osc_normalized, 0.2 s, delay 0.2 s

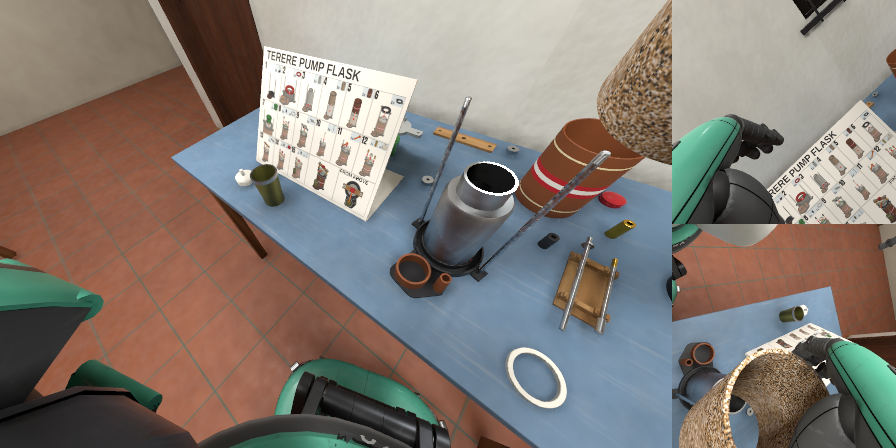R 367 -143 491, 36 -20 -91, -10 96 -25, 96, tips 14 -18 120, 21 114 118, 5 113 123, -12 109 120, -28 106 101. L 430 371 471, 30 -21 -93, -76 54 -36, 96, tips 15 12 123, 21 -106 124, 4 -106 125, -13 -107 122, -28 -104 102. Base. Head 19 41. Camera 178 28 449, 54 24 -81, 31 -95 -8

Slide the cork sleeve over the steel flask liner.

[0.249, 0.085, -0.024, 0.072, 0.249, 0.172, -1.00, 0.000, 0.000, 0.000, 0.000, 0.000, 0.000, 0.000, 0.000, 0.000, 0.000, 0.000, 0.000, 0.000, 0.000, 0.000, 0.000, 0.000, 0.000, 0.000, 0.000, 0.000, -1.00, 0.000, 0.000, 0.000, 0.000, 0.000, 0.000, 0.000, 0.000, 0.000, 0.000, 0.000, 0.000, 0.000, 0.000, 0.000, 0.000, 0.000, 0.000, 0.000, 0.000]
